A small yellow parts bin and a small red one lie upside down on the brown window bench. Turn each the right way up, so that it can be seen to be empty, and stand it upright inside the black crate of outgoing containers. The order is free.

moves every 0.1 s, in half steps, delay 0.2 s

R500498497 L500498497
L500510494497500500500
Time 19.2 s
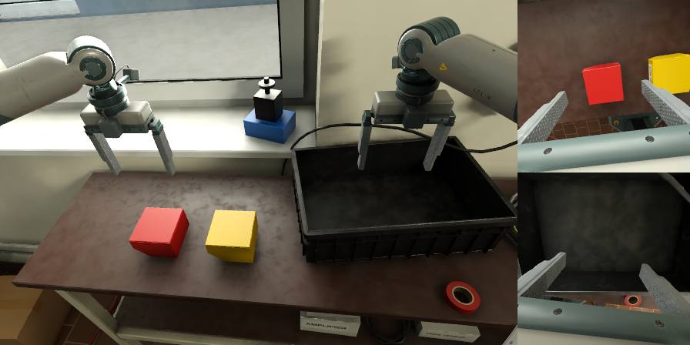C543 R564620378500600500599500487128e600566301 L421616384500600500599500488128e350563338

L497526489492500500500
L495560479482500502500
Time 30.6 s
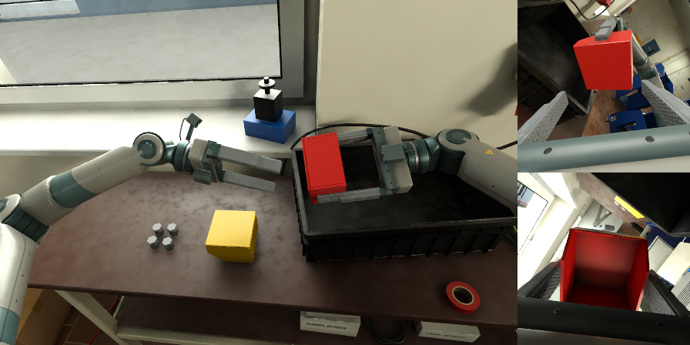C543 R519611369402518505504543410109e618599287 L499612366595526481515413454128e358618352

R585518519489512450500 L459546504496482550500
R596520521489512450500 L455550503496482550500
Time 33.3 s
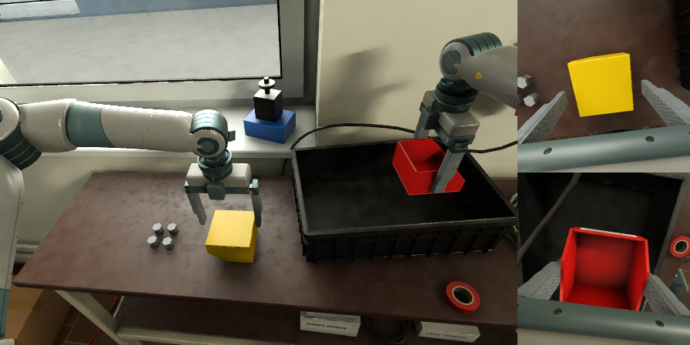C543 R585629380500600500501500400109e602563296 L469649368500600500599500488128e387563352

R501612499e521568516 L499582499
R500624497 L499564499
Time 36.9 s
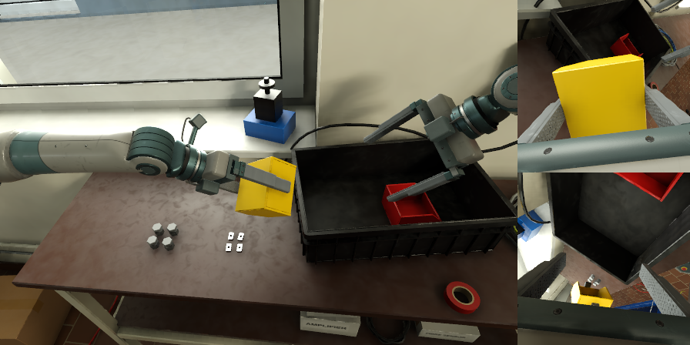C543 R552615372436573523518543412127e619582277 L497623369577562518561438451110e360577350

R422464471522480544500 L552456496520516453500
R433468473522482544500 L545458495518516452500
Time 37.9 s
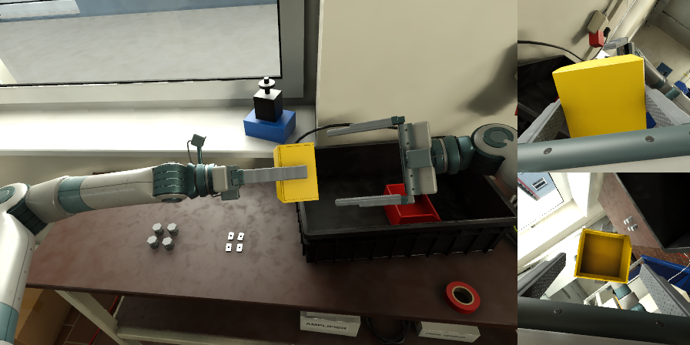C543 R526606365404521517504574433127e623599274 L512609368600503507507433426110e361612354

R497498497 L498496496501500499500
L498498496
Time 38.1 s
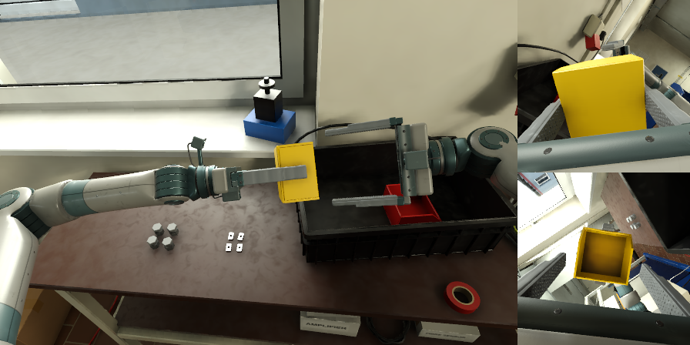C543 R526605365403519516504575434127e623600275 L513609367600500506504433426110e361615354

hold
hold
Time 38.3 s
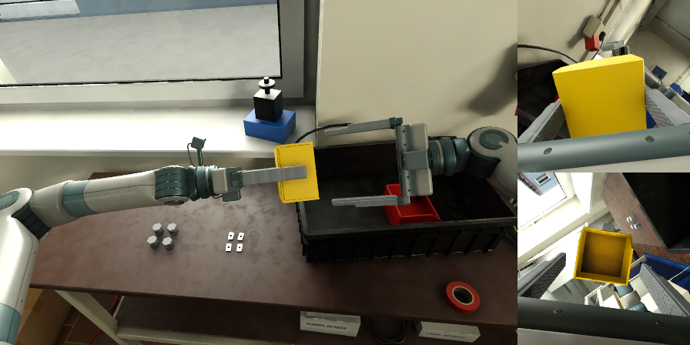C543 R525605365403519516504575434127e623600275 L513608367600500506504433426110e361616354

R483502498500498500500
R465506501
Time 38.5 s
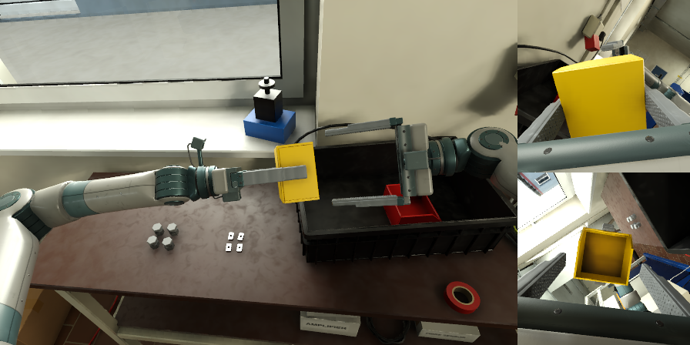C543 R526606365403519516504575434127e623600275 L513609367600500506504433426110e361616354

R432512507
R407518511
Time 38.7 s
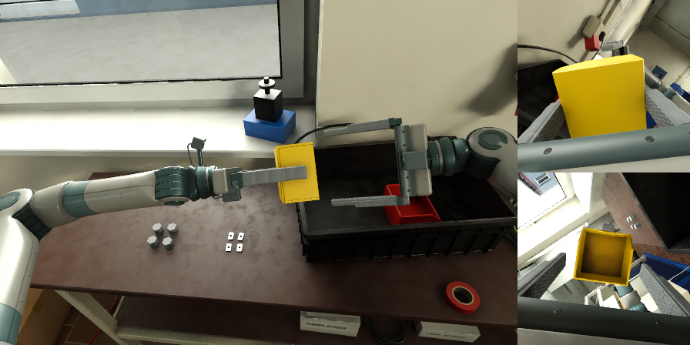C543 R525606365403519516504575434127e623600275 L513609367600500506504433425110e361616354

R400518513
R408518510e475500555
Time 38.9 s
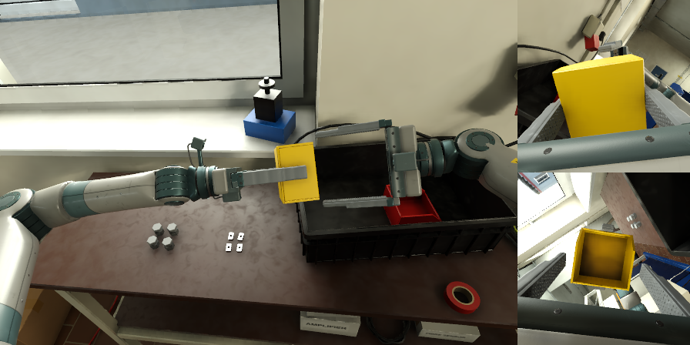C543 R519607366403519516504575434127e622600278 L513609367600500506504433426110e361616354

R431510505e481494539
R452506503e485494529
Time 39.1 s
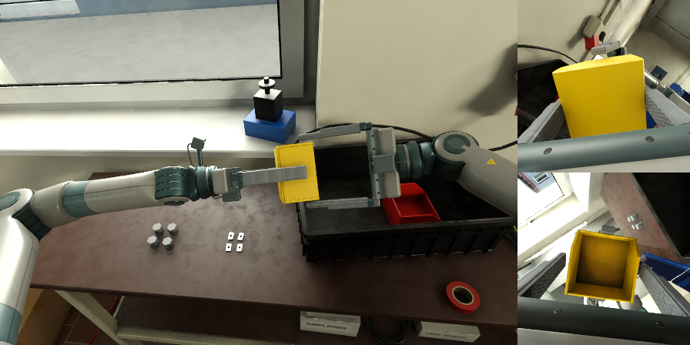C543 R511609367403519515504575434127e620601282 L513609367600500506504433426110e361616354

R473502500e490502520
Re492502515
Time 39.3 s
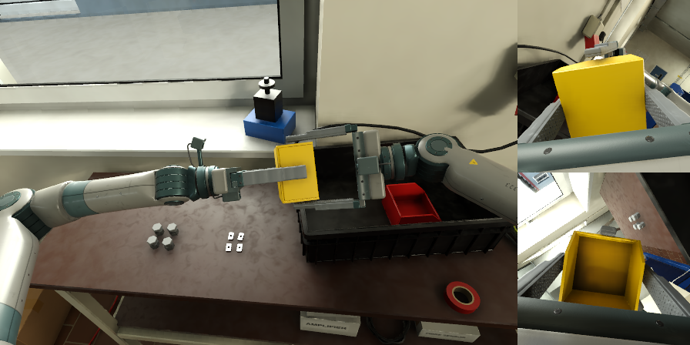C543 R506610368403519515504575434127e618600286 L513609367600500506504433426110e361616354

hold
R499500499500500500474
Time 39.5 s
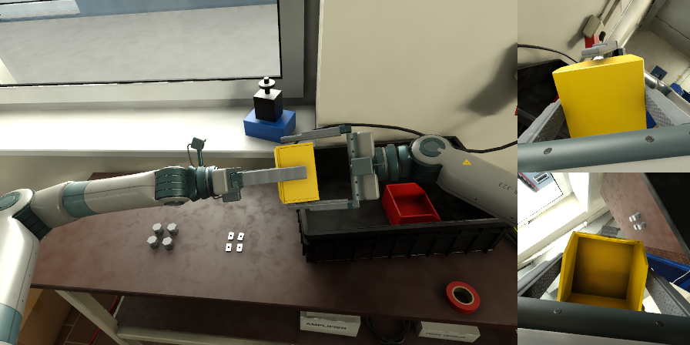C543 R504610368403519515504575434127e617600287 L513609367600500506504433426110e361616354

R499498499
hold
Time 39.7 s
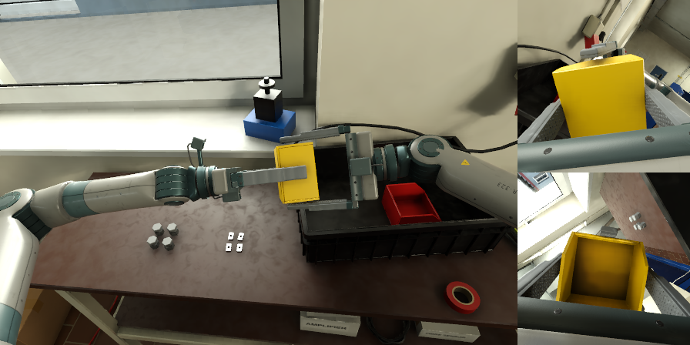C543 R503610368403519515504575434127e617600288 L513609367600500506504433426110e361616354

hold
hold
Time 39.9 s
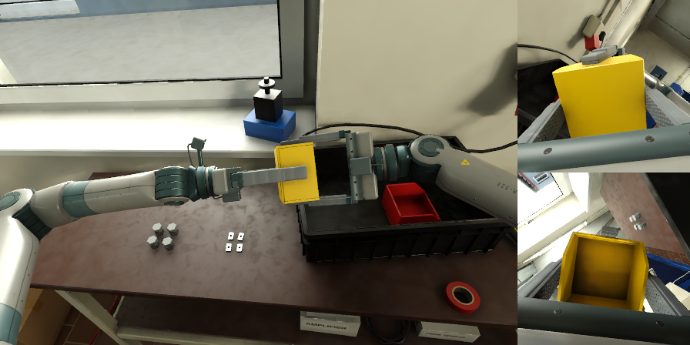C543 R503610368403519515504575434109e617600288 L513609367600500506504433426110e361616354

hold
L497496497500500500518
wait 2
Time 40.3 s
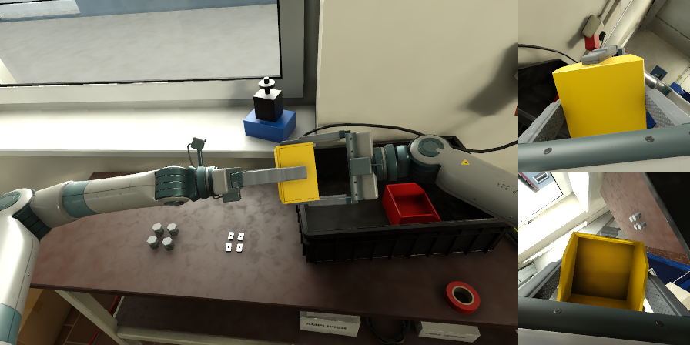C543 R503610368403519515504575434109e617600288 L513609367600500506504433426111e361616354

hold
R508496500 L490500496
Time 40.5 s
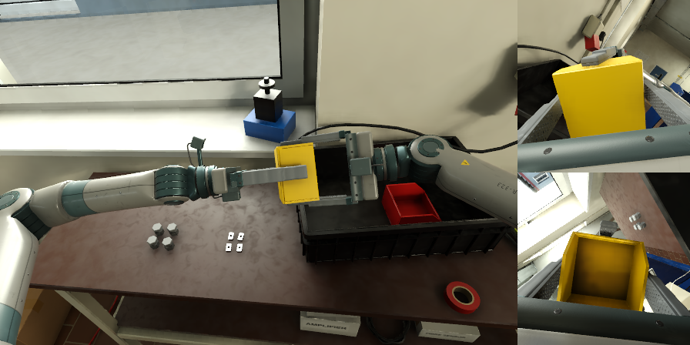C543 R503611368403519515504575434109e617600288 L513608367600500506504433426128e361616354

R530496500 L470498495
R552498501501498496500 L440498492
R568502502505496488500 L404498490
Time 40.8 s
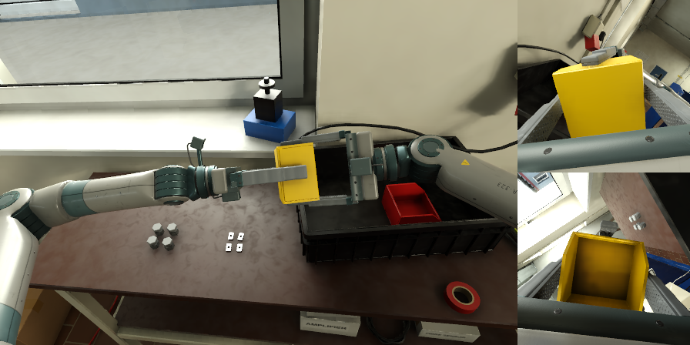C543 R504610368403519515504575434109e617600288 L512608367600500506504433426128e361616354

R565504502510492477500 L383498487
R550508501515488465500 L373496486
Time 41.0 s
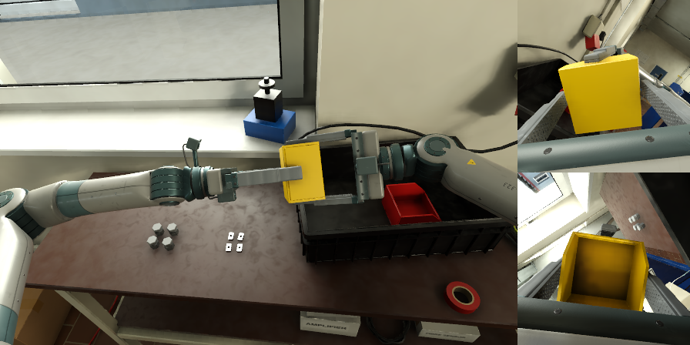C543 R507610369403519515505575434109e618600286 L509609367600500506504433426128e357614352

R533512502517486459500e486452519 L380496487
R524514503519484455500 L395498489
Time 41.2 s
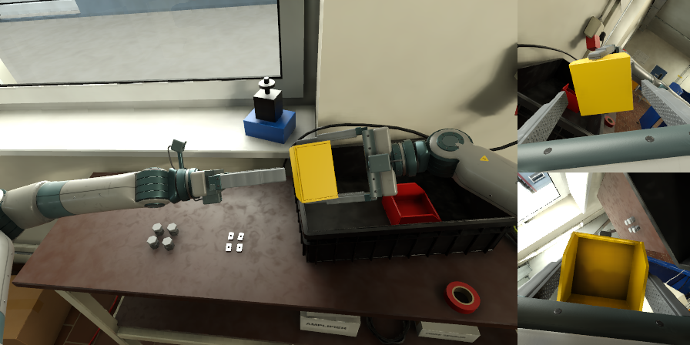C543 R514611369404524514509576436109e619600284 L500609366600500506504433426128e349609348

R526516504520484453500 L417498491
R529516507520484453500 L442498494
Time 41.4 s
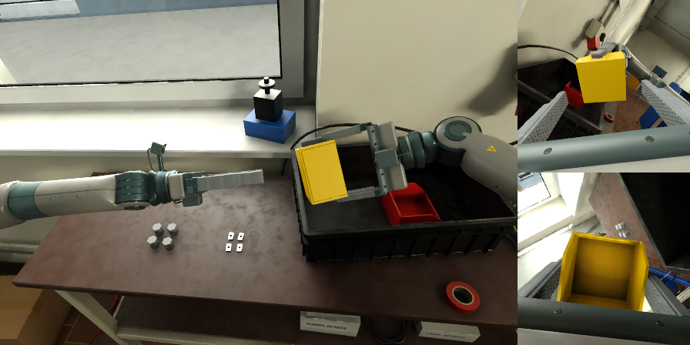C543 R517612369406533511520577440109e618596285 L490608366600500506504433426128e340601342

R536518508520484453500 L466498494
R539516510520484453500 L483500495
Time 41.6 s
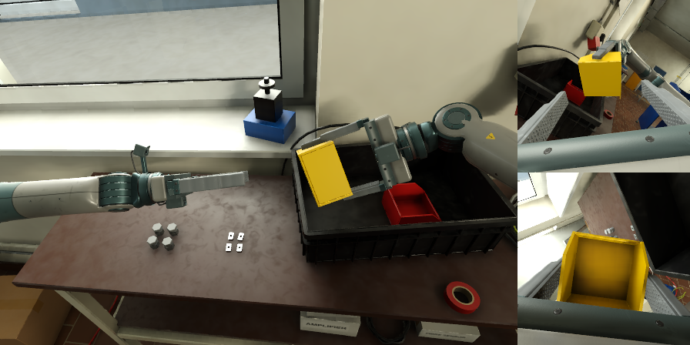C543 R519613369411545509533577445109e617592287 L482608365600499506504433426128e334596337

R543516512520484453500
R543518512520484453500e477454520
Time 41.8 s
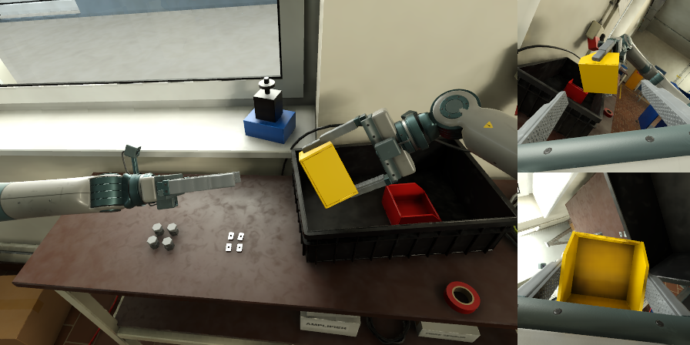C543 R521615370417555508545575451109e615588289 L478608365600500506504433426128e332593335

R545518513520484453500e477456520
R545514513521484455500e478456515
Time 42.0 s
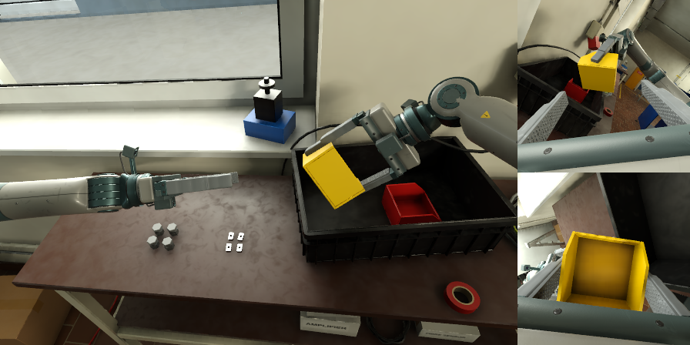C543 R525616371425565508557571457109e614585290 L478609365600500506504433426128e331592334

R545514513520484453500
R545514513520484453500
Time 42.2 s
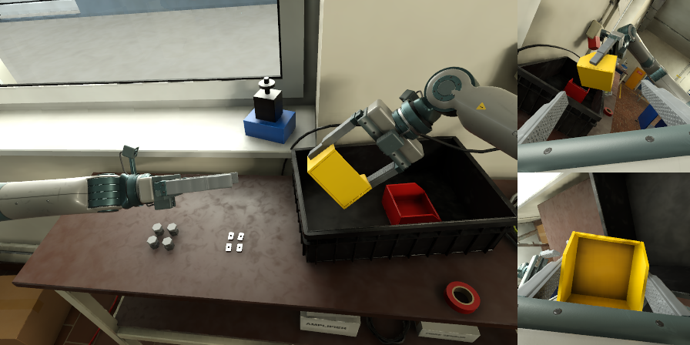C543 R529618372433574508567565464109e612581292 L478609365600500506504433426128e331592334

R545514513520484453500
R542510513521484455500
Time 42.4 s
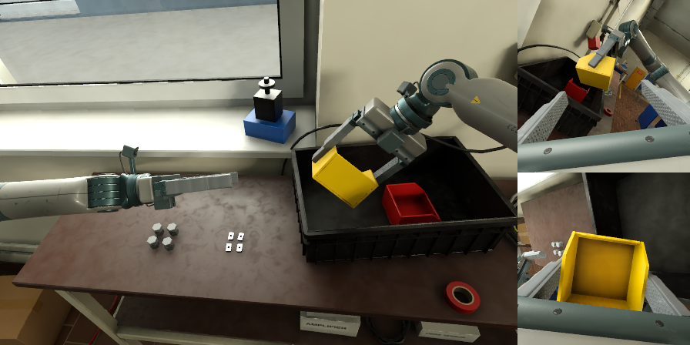C543 R532619374443581510577557471109e611578292 L478609365600500506504433426128e331592334

R538508512521484455500
R533506511520484453500
